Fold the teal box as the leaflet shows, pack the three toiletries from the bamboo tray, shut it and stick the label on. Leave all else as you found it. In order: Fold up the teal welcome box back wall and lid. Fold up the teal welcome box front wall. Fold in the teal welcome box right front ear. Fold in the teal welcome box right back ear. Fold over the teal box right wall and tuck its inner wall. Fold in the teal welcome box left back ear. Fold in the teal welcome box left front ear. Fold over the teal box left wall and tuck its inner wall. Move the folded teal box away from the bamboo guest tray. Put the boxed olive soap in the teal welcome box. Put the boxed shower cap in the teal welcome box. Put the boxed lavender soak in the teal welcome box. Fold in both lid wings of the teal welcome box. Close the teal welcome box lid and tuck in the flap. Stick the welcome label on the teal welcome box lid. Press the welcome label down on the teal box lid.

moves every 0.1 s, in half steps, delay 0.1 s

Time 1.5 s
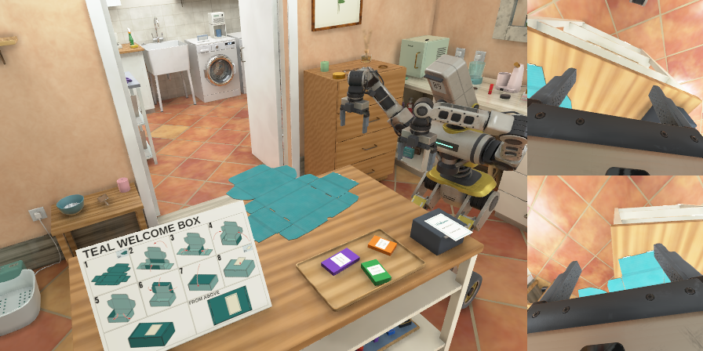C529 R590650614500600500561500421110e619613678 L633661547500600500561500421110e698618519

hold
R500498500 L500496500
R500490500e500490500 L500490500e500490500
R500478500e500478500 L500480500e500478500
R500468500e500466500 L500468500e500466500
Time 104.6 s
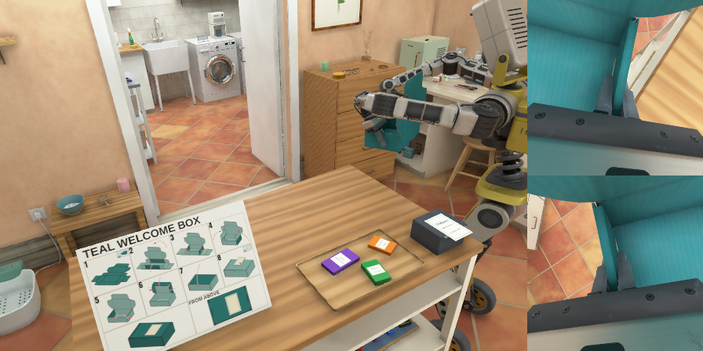C529 R661666640544584467440500420009e706599662 L624666594543584468440500420009e605602542

B472499538
L501500506 B480499526
R500502504 L499500506502502502500 B489500514
R502502504 L501500506e502492502
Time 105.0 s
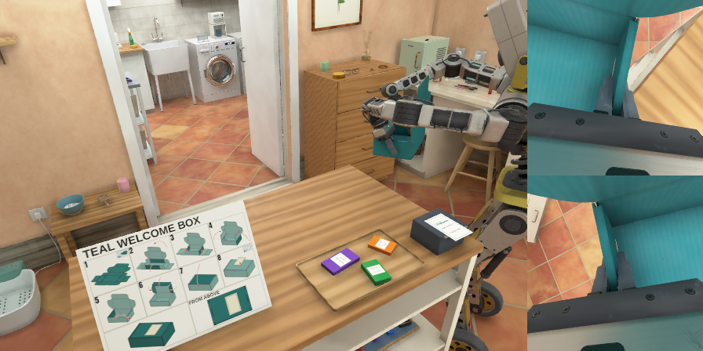C529 R661666629546584471446500416009e704599654 L628666580545584471447500415009e614602527

Le502490502
hold
hold
hold
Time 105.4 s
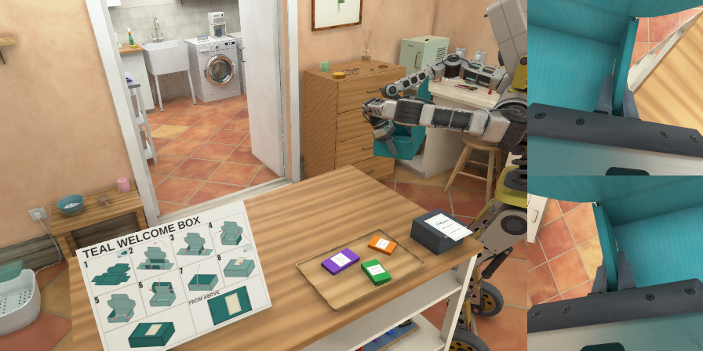C529 R661666629546584471446500416009e704599655 L628666581545584471446500416009e614602527

R500500500500500500500 L500500500500500500500 B504500499
B515500494
B529500488
B543499482
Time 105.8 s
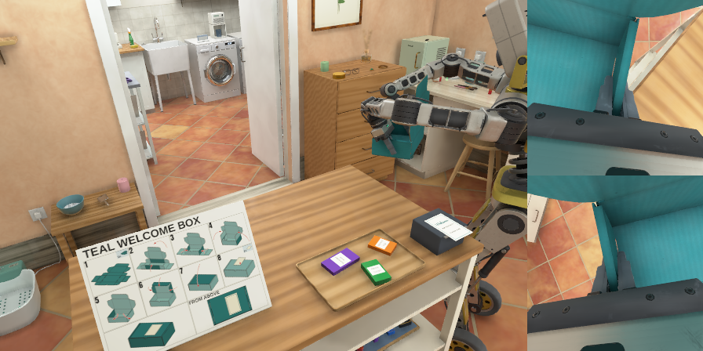C529 R659665632546584471445501416009e703599656 L626666584545584471446500416009e611602529

B554499479
B559499477
B558499477
B552499479
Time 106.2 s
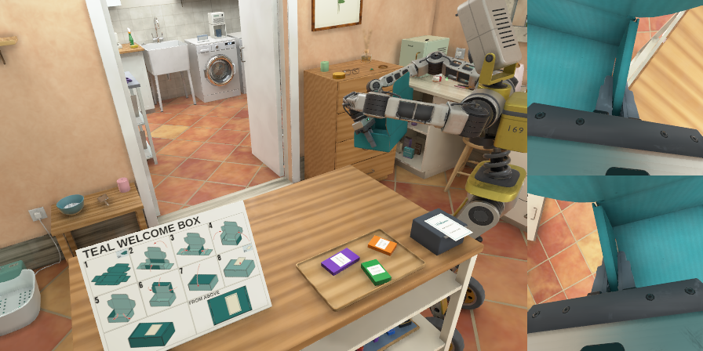C529 R645666654544584467439500420009e690599675 L608666608543584467440500420009e589602556

B542499483
B529499488
B514500495
B502500504
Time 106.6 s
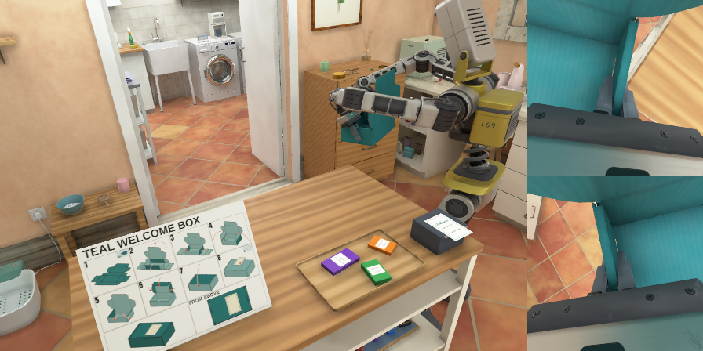C529 R638666665543583465436500423009e685599684 L600666621542584466437500423009e580602569

B498500515
B499500527
B500500540
R496500500 B501500551
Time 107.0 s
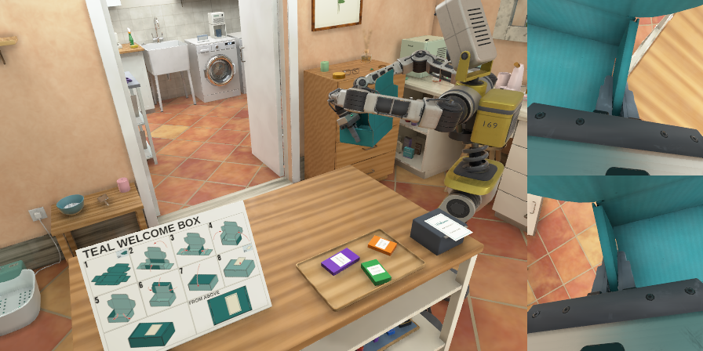C529 R634666662544584468441500419009e680599684 L598666615544584468441500419009e580602564

L500500496 B501500560
B500500567
R498500498 B500500572
B500500576
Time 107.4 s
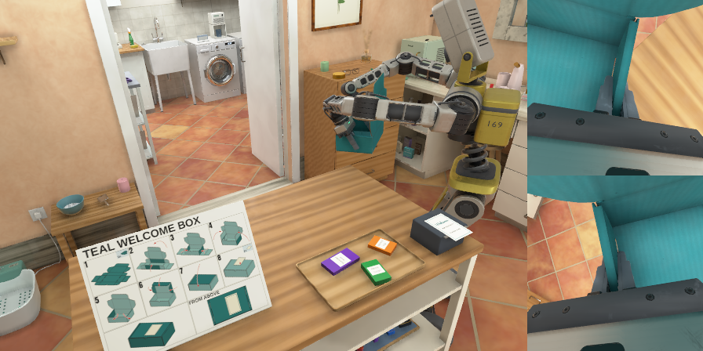C529 R619666648550584477457500410009e661599680 L592666596549584477457500410009e583602544

B500500578
L500500500 B500500577
B500500574
B500500569
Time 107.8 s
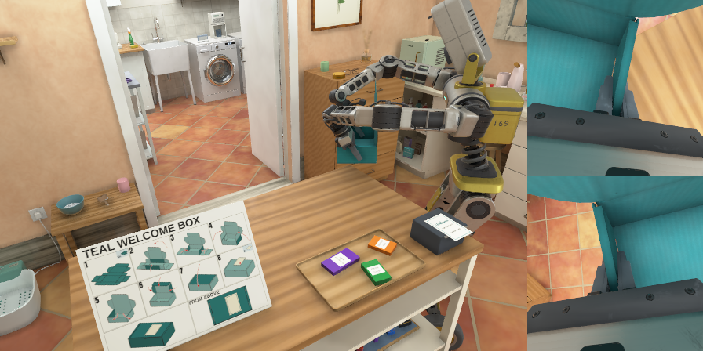C529 R603666626554584490482500402009e633599665 L590666569553584490482500402009e596602514

B500500563
B500500554
B500500543
R500500502 B500500531
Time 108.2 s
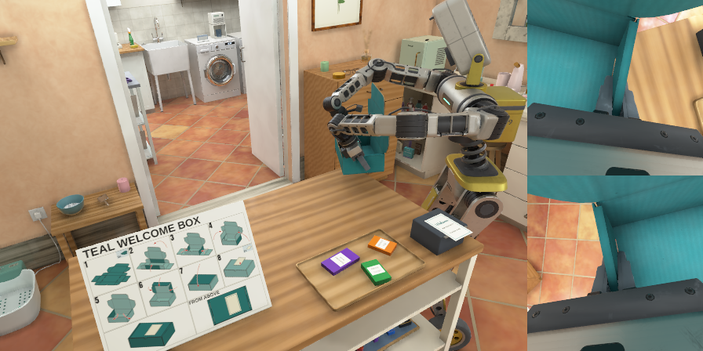C529 R596666610555584499498500400009e619599654 L593666551554584499498500400009e608602498

L500498502 B500500520
R500500502
R502500502500502500500 L500500504
hold
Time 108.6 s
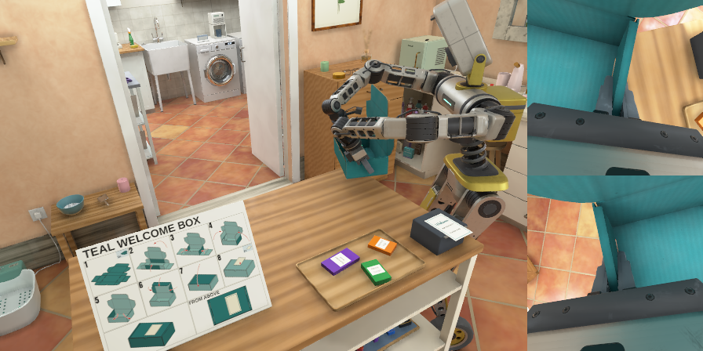C529 R595666607555584501501500400009e617599652 L594666548554584501501500400009e611602495

hold
hold
R480502472500486500500 L511506471500484504500
R463510446500474498500 L521516446499468508500
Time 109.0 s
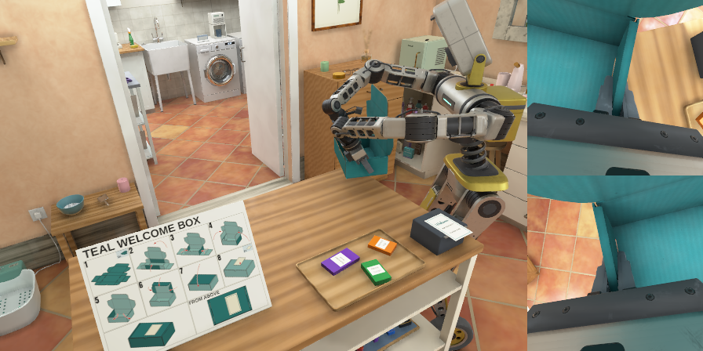C529 R594666607555584501502500400009e617599652 L594666548554584501502500400009e610602496

R460526434500472496500 L522536438499466510500
R467546447500478496500 L516554453497474510500
R477558466499484494500 L511564471497482510500
R486562477499492494500 L506566482497490508500e510518483
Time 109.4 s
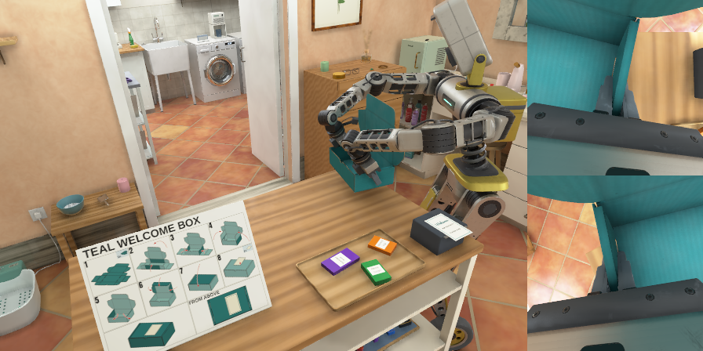C529 R586673595552584514524501403009e613607632 L598674537550586513524501403009e617604481

R495564488501498494500 L503566490e500516498
R500562496 L500562498495500508500
R502550500 L500550500
R504534500 L498536500
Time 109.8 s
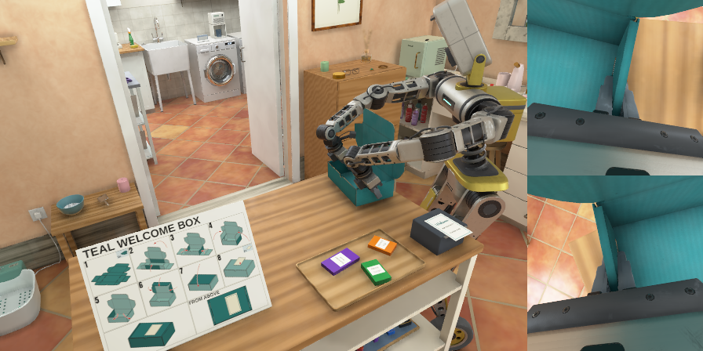C529 R584688592551585515528500404009e614620621 L599688535549586514528500404009e617611480

R506516501 L498518502
R506506503 L500510502
hold
R508504503
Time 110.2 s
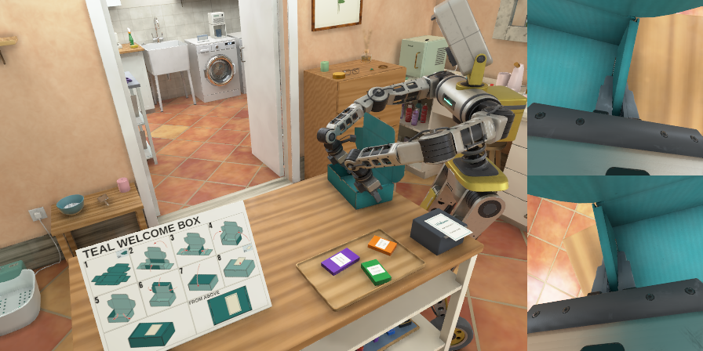C529 R584690592549586515529500404009e614621621 L599690535547587514529500404009e617611480

hold
hold
L498502500500500500500
hold
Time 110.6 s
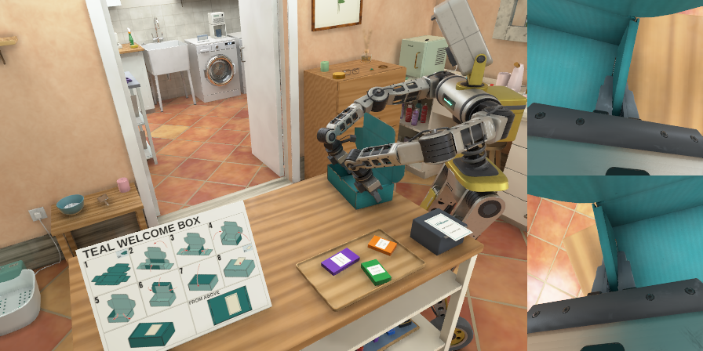C529 R584690592549586515529500404009e614621621 L599690535547587514529500404009e617611480

L498502500
hold
L498502500500500500500
hold
hold
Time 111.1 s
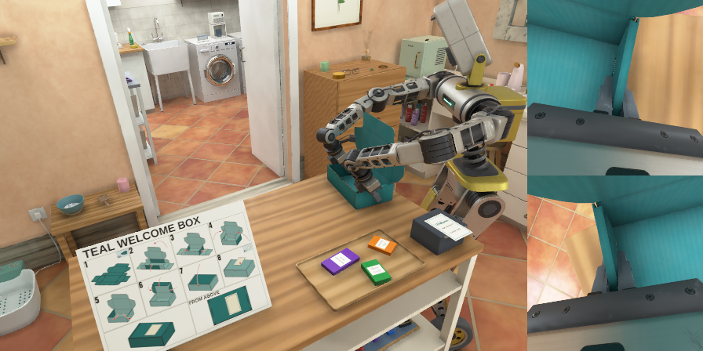C529 R584690592550585515528500404009e614621620 L599690535548587514529500404009e617611480

hold
R508506503503504490523 L500502500500500500523
hold
hold
hold
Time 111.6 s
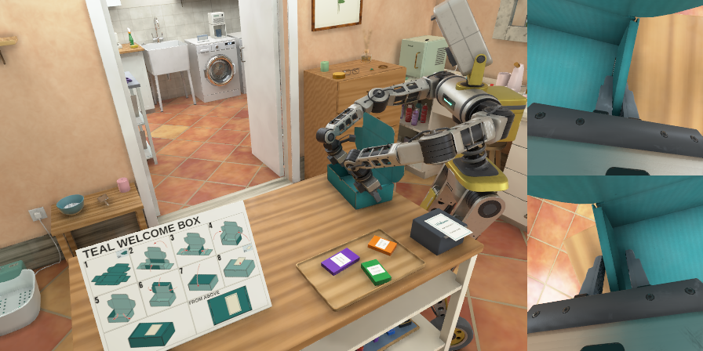C529 R584689592551585515528500404032e614622620 L599690535548587515529500404009e617611480

hold
hold
hold
R506488505 L498484500500504502500
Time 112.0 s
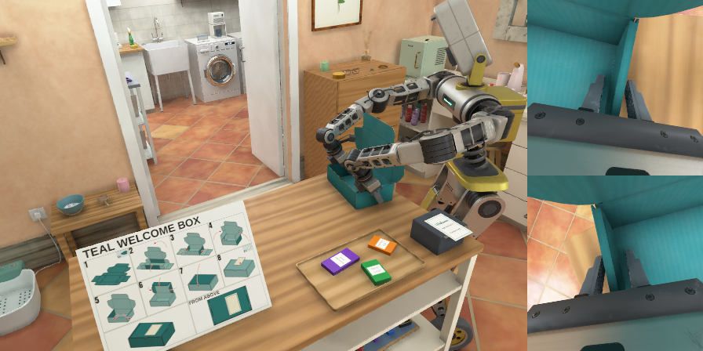C529 R584689592551585514527500404032e614622619 L599690535547587514529500404032e617611480

R504458504501500494500 L496454500500504504500
R488422503490490501500 L489418493507510511500
R466398503477478512500 L482390480516522520500
R450392518468462519500e498420548 L482386454522540526500e549452450
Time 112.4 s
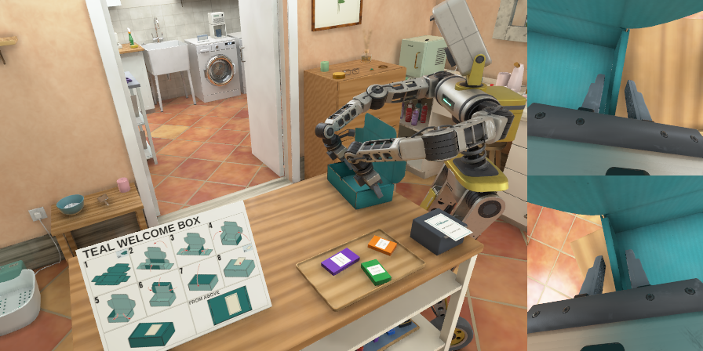C529 R582678592550586513532495405032e613612625 L597677534543589515522505403032e622604475

R446398539464448523500e502420564 L492394431519556532500e564458441
R452410560462438523500e509432581 L506410416517568536500e576474435
R459422575466432523500e516446592 L514424409515572537500
R469432581470430523500e523456597 L511444397509574539500
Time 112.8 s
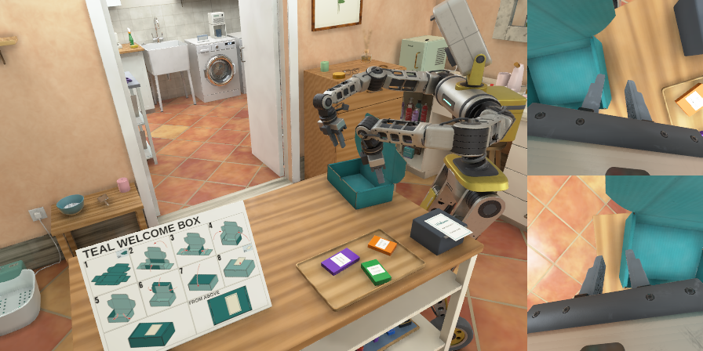C529 R571657602531595504568481429032e615598641 L596656519526596513477519405032e638598461

R479432580472428524500e531460597 L501464384502572542500
R501428572476426524500e541462600 L481498372492564539500
R533422561480424524500e555462605 L462534364485550535500
R561422560488432527500e574464615 L453560359484540521500
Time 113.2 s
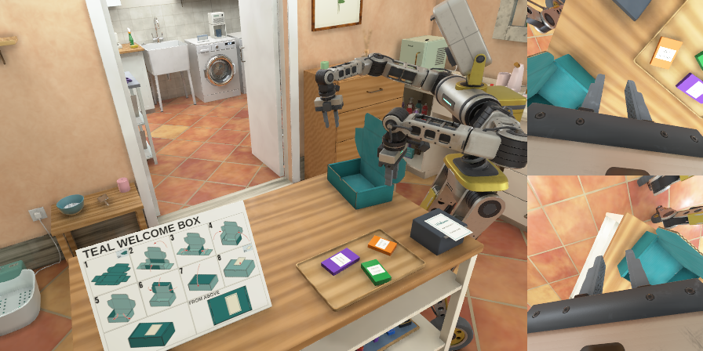C529 R569642618513599497597487478032e624589663 L594651494501600506431505428032e656604451

R579424563493446532500e592472619 L451568359487536507500
R584430572496472540500e612484621 L452568361492536497500
R585440580498498546500 L454568363497538492500
R583448584496516548500 L456566367499536494500
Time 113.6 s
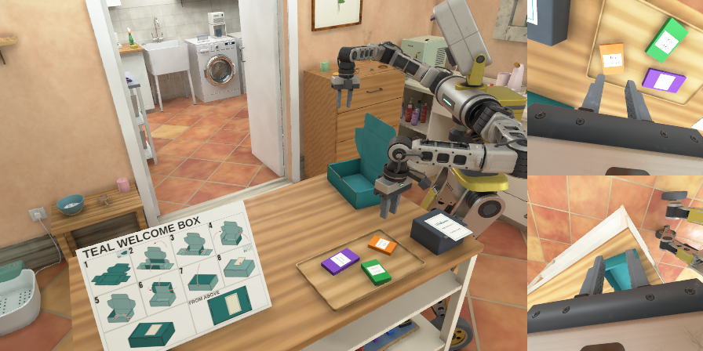C529 R584628630491599494599510510032e640585683 L585663468497600500415498447032e657607450

R579454583496526546500 L457564374498534498500
R562462570497524536500 L465552396498526500500
R533480537498514518500 L479528444498514502500
R509496511500506504500 L492510481
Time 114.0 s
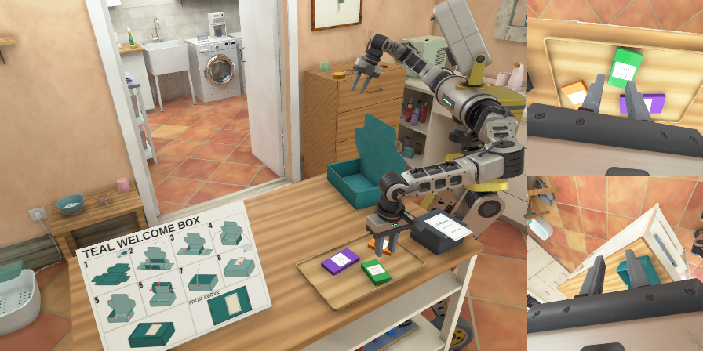C529 R600618647458590495591542497032e667593701 L577675442501600501405501469032e647609454

hold
hold
hold
hold
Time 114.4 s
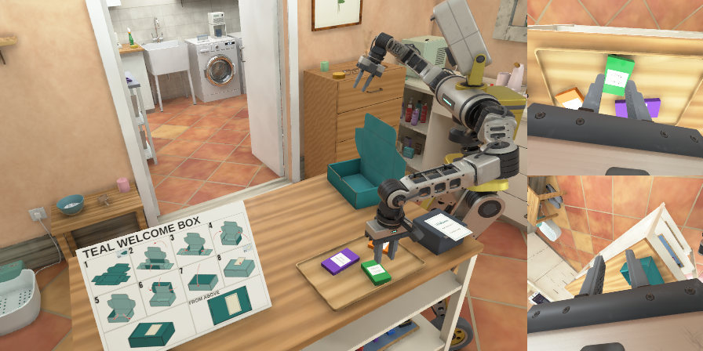C529 R601617648456590496590544494032e669594702 L576676440500600500404500470032e646609454

R500500502
hold
hold
hold
L494530501500502500534
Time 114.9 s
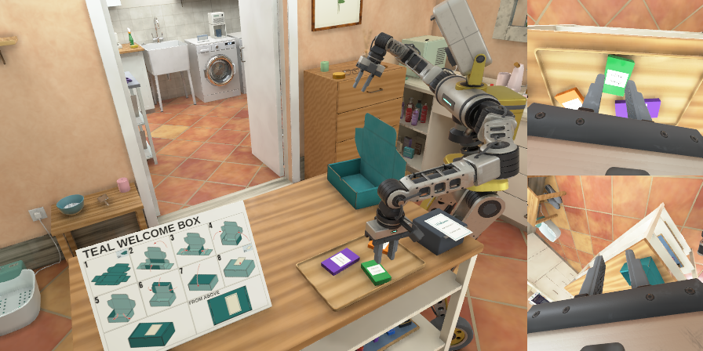C529 R601617649456590496590544494032e669594702 L576676440500600500405500470032e646609454

L488558505
L488564503
R500500500 L492554501
L498546500
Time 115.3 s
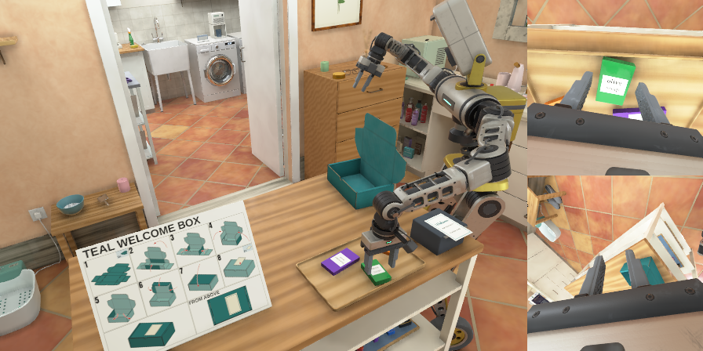C529 R601617649456590496590544494032e669594702 L574687441500600500404500471066e642613456

L498540500e485506509
L500524500e489500505
Le498504500
hold
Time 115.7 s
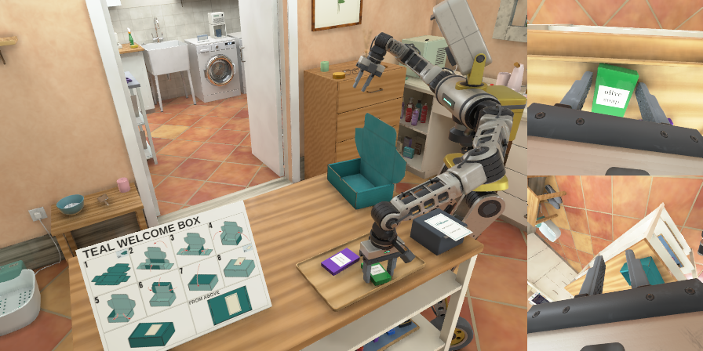C529 R601617649456590496590544494032e669594702 L574694441500600500404500471066e639615458

hold
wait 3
L500498500
hold
hold
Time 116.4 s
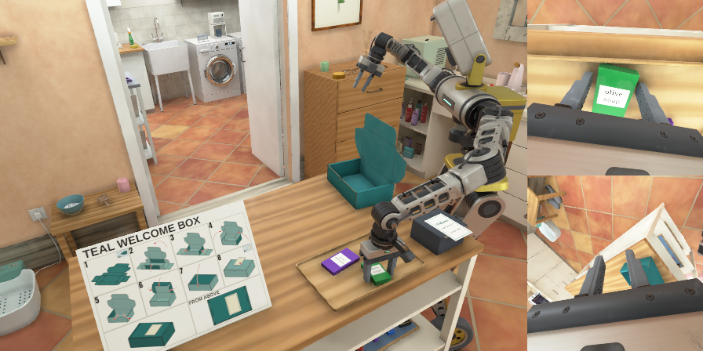C529 R601617649456590496590544494032e669594702 L574694441500600500404500471066e640615458

hold
L500500500500502500479
hold
hold
hold
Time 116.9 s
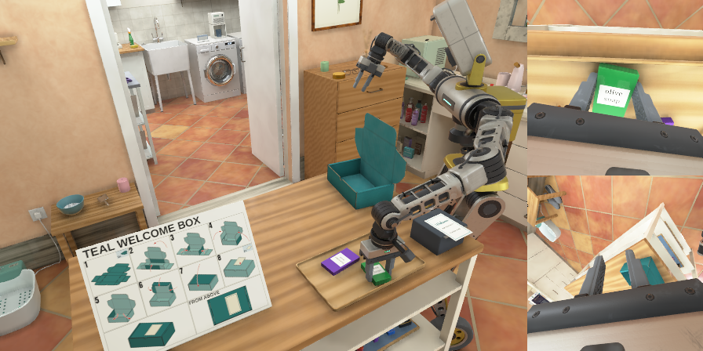C529 R601617649456590496590544494032e669594702 L574693441500600500404500472051e640615458

L500484500
L500454500500500500493
L500418504500502500504
L501390512500506500500
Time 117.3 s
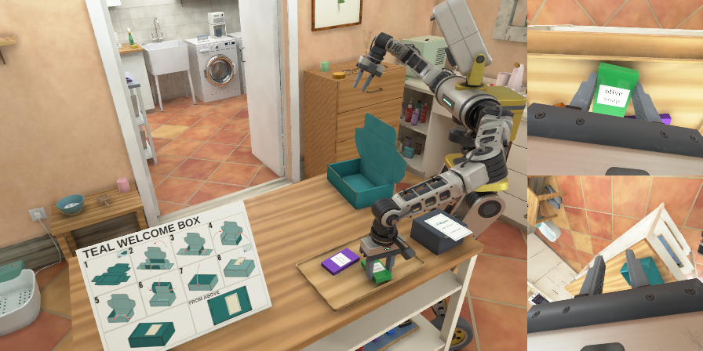C529 R601617648456590496590544494032e669594702 L574687441500600500404500472051e642612456

L506394549500524500500e525464486
L513426604500550498500e527470488
L517458646500570498500e517482493
L517476664500580498500e500488502
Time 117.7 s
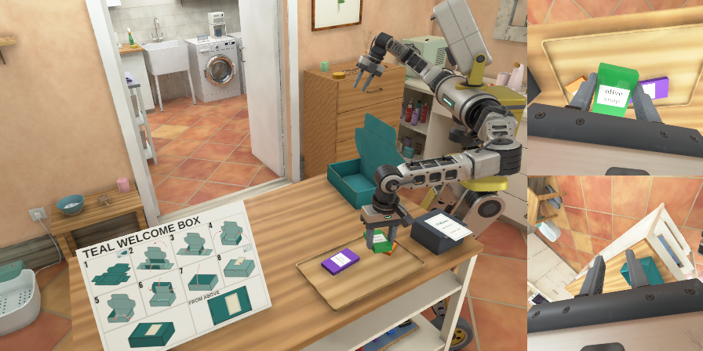C529 R601617648456590496590544494032e669594702 L575669452500600500400499491051e647607454

L519484668500582498500e483486511
L519488672502584498500e464484521
L519490672502584498500e449482532
L521490673502584498500e438480543
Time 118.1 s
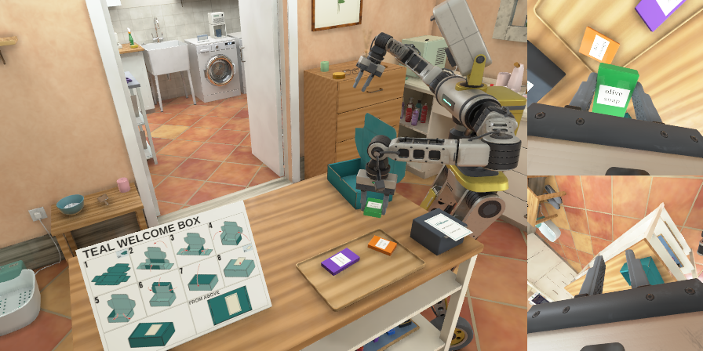C529 R601617649456590496590544494032e669594702 L580664491500600499416500555051e641603458

L521490673502580500500e429478556
L519490670502572500500e421480569
L517492664502556498500e418482585
L518496658502538498500e423484593
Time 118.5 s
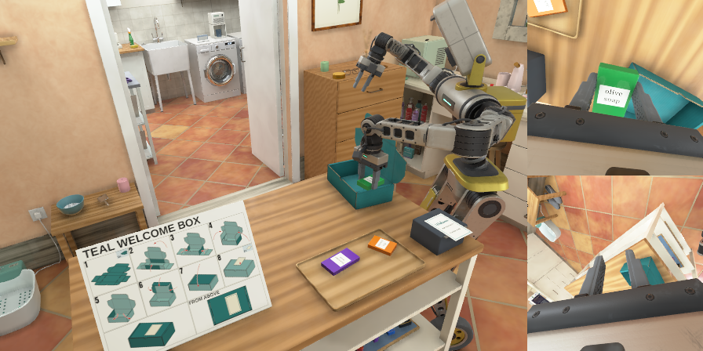C529 R601617649456590496590544494032e669594702 L584662527499600499458501591051e625598472

L519506648502522500500e431492600
L516518638e441498601
L513542606
L507570557
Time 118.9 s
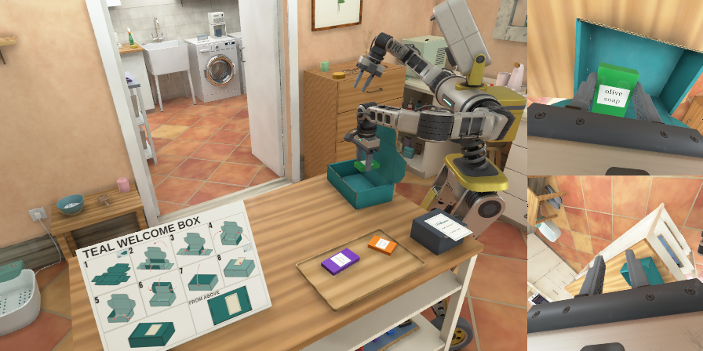C529 R601617649456590496590544494032e669594702 L587664557499600499471501596051e612597493

L502572518
L500540502
hold
hold
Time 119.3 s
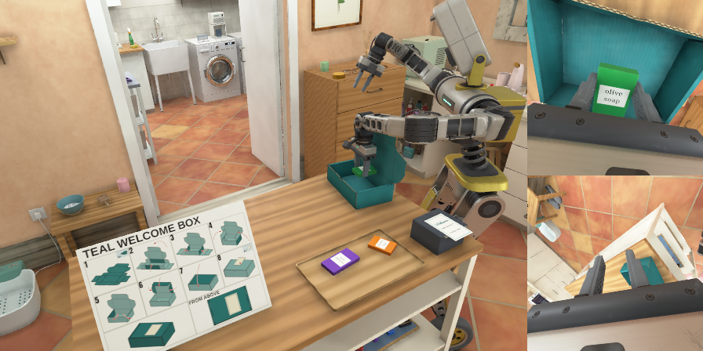C529 R601617648456590496590544494032e669594702 L588675561499600500470500596051e611603495

hold
L500526498
L500554500
L500568500e493532509
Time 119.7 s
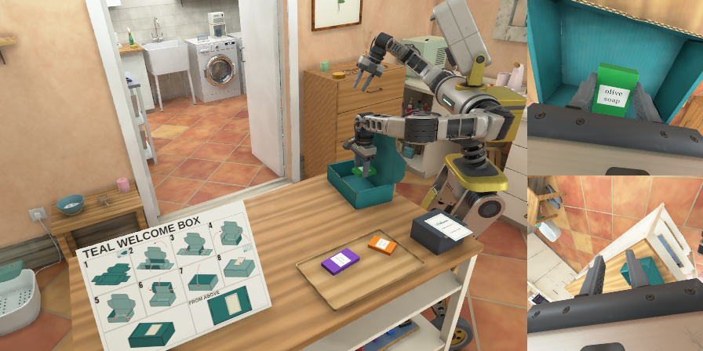C529 R601617649456590496590544494032e669594702 L588679561500600500470500596051e610606496

L500566500e493530513
L500556500e495528510
L500544500e497520506
L500524498
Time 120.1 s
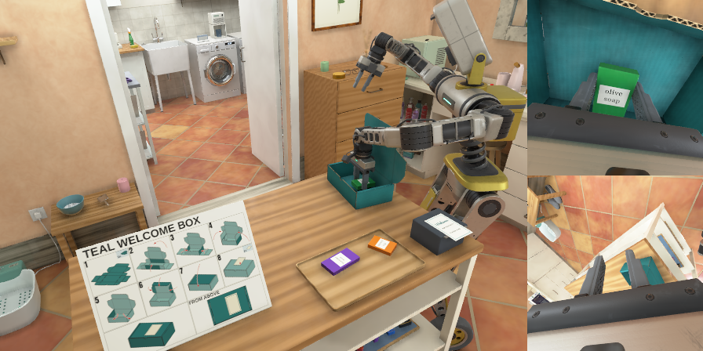C529 R601617649456590496590544494032e669594702 L588691562500600500470500596051e609610497

L500506500
hold
hold
L500500500500500498510
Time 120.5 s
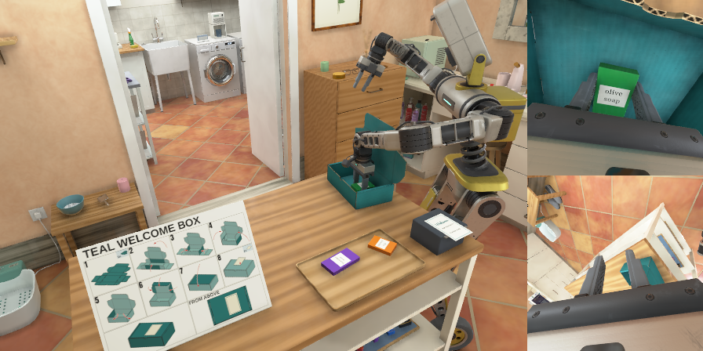C529 R601617649456590496590544494032e669594702 L588694561500600500470500596051e609612498

L500500500500500498507
L500500500500500500500
hold
L500492500
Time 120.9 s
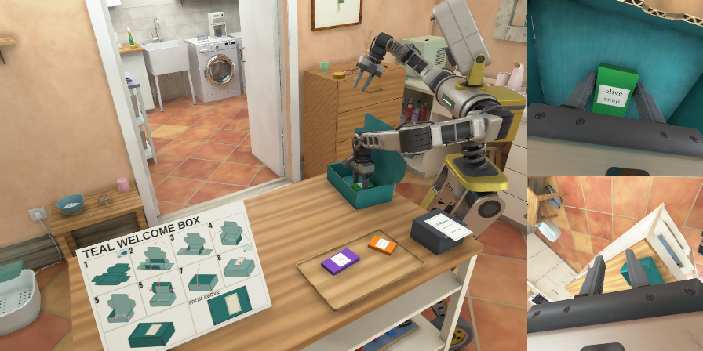C529 R601617649456590496590544494032e669594702 L588694561500600500470500596058e609612498

L500454500
L500412500
L500390500
L501390490500496500500e514444483
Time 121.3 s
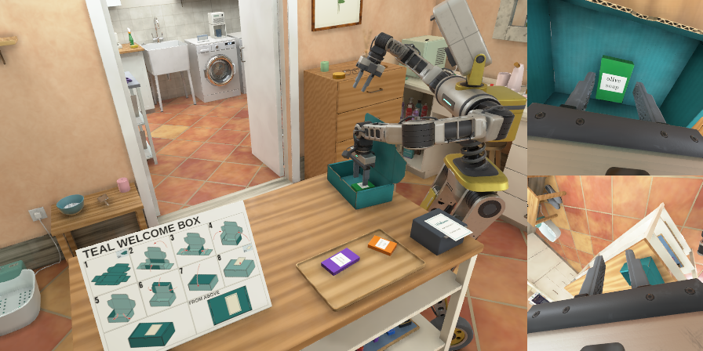C529 R601617649456590496590544494032e669594702 L588678561500600500470500596058e610604495

L503408450500480500500e531446451
L505432402500462500500
L508462364500450498500
L510484346500442498500
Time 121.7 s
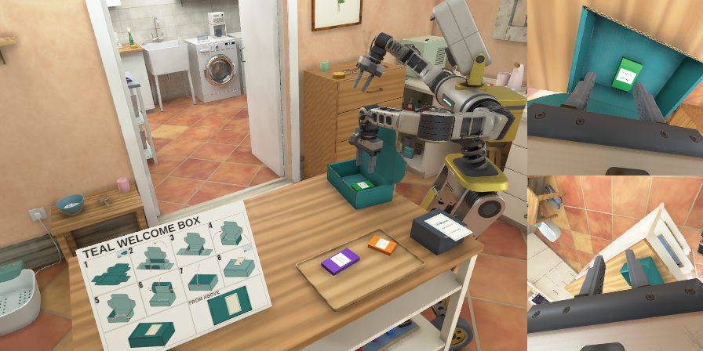C529 R601617649456590496590544494032e669594702 L589663543499600500448499586058e620597479

L510498340498434498500e594512394
L508502344498430500500e596516410
L504508362498424500500e585524431
L499516383500420498500e569522452
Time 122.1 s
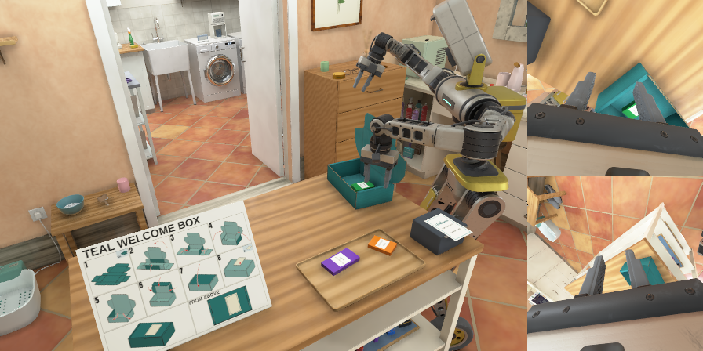C529 R601617648456590496590544494032e669594702 L590663511499600500413499549058e640601459

L495524403500418498500
L491526417498418500500
L491528425498420500500
L490528431498420500500
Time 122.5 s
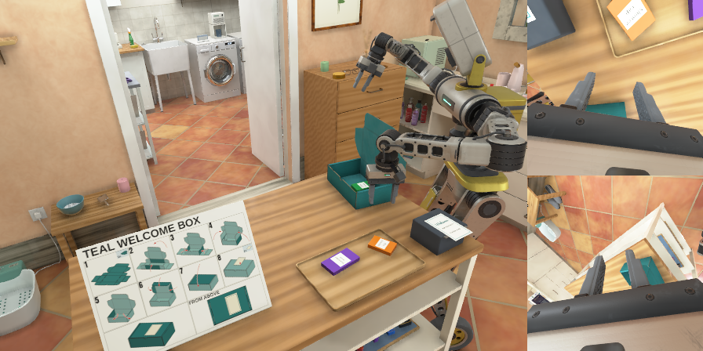C529 R601617649456590496590544494032e669594702 L589667494500600500400500498058e648604454

L490528435498420500500
L490528437500420500500
L490528437500418500500e512502495
L489526439500424500500
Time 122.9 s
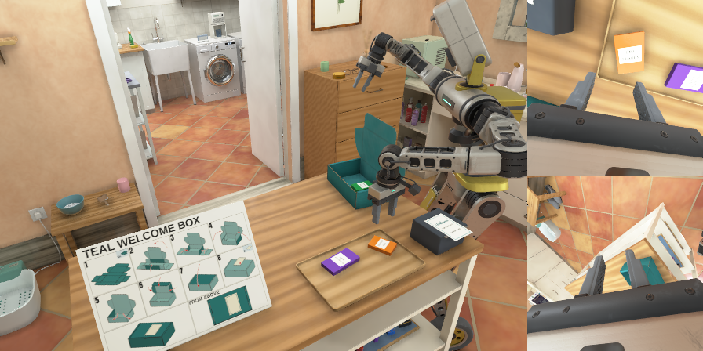C529 R601617649456590496590544494032e669594702 L587673480500600500418500442058e652608452

L493514461500452500500
hold
hold
L498500502
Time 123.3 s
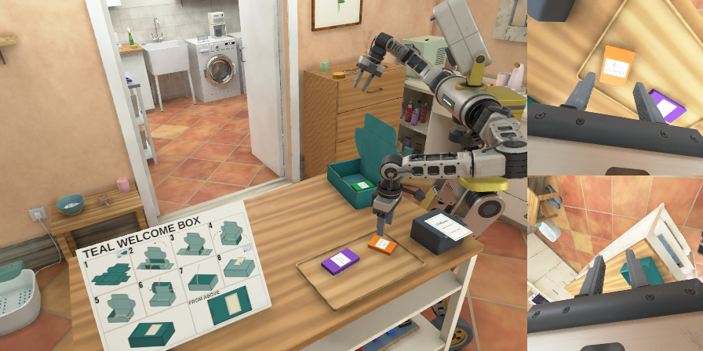C529 R601617649456590496590544494032e669594702 L586676474500600501439501421058e653608451

hold
L500506500500500500510
L500530498
L498556496498502500500
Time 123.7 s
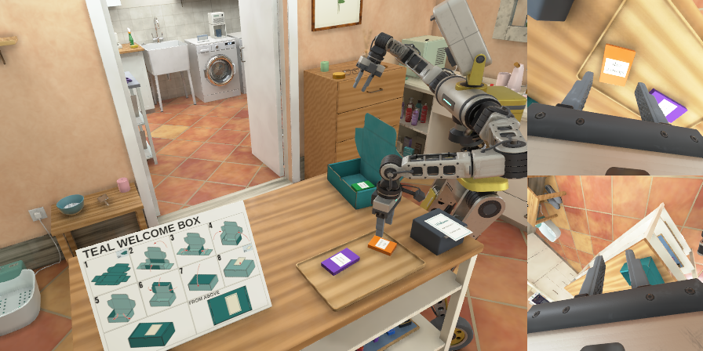C529 R601617649456590496590544494032e669594702 L586677474500600501439501421068e653608451

L498562496
L498554498
L500546500
L500540500
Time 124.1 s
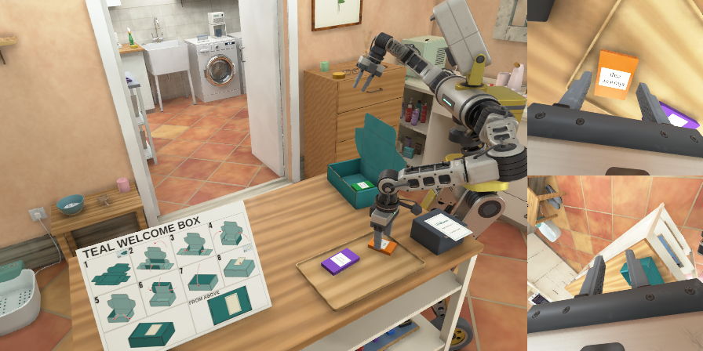C529 R601617649456590496590544494032e669594702 L585691473501600500438500422068e649611453

L500524500
hold
hold
L500498500500500500480
